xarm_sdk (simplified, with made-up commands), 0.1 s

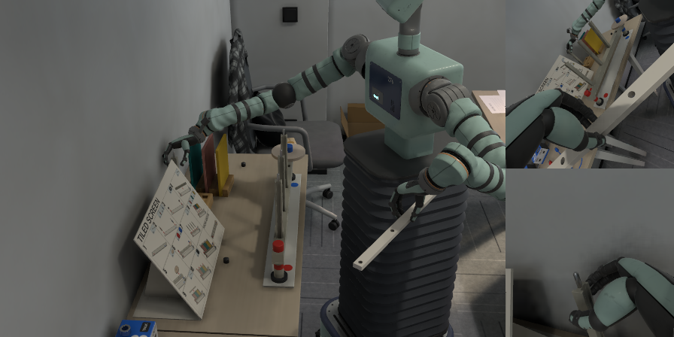R 714 -219 205, 40 75 -53, 88 -48 0, 35, tips 13 15 104, 18 63 105, 4 62 105. L 300 498 333, 0 0 -100, -54 84 0, 17, tips 12 -27 106, 18 -56 105, 4 -57 107. Base. Camera 1014 1501 1146, -27 -83 -49, -94 34 -4
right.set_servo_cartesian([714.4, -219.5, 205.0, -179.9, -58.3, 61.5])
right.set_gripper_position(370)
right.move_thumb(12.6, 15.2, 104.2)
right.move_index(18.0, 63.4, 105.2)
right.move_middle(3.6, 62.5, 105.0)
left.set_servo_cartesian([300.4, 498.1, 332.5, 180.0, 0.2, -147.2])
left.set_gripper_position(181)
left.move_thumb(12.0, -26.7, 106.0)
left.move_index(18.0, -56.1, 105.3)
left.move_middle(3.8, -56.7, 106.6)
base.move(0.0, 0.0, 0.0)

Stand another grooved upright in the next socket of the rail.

right.set_servo_cartesian([714.9, -219.8, 204.8, -179.6, -58.3, 61.4])
right.set_gripper_position(361)
right.move_thumb(13.2, 18.1, 104.2)
right.move_index(18.0, 61.4, 105.2)
right.move_middle(3.6, 63.2, 105.1)
left.set_servo_cartesian([301.0, 498.1, 332.7, 180.0, 0.2, -147.2])
left.set_gripper_position(27)
left.move_thumb(12.0, -41.7, 101.7)
left.move_index(17.6, -48.7, 103.4)
left.move_middle(4.0, -48.3, 103.7)
base.move(-0.1, -0.2, 0.0)
